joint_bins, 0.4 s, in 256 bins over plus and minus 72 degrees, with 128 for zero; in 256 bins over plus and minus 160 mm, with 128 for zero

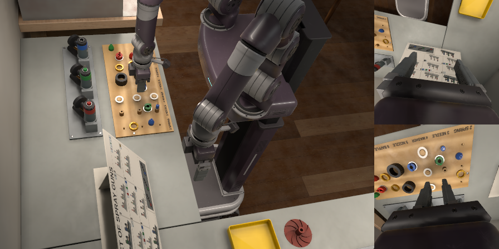R joints -18 39 27 112 -2 2 20, 351 -93 137, 0 0 -100, 0 100 0, 28. L joints 38 2 15 124 0 38 -38, 283 365 358, 0 1 -100, 0 100 1, 94. Torso joints 878. Base. Camera 563 840 1315, -25 -51 -82, -96 22 15

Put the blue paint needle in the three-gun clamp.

110 139 135 132 128 106 146 77 128 128 128 128 128 128 128 255 128 128 128 128
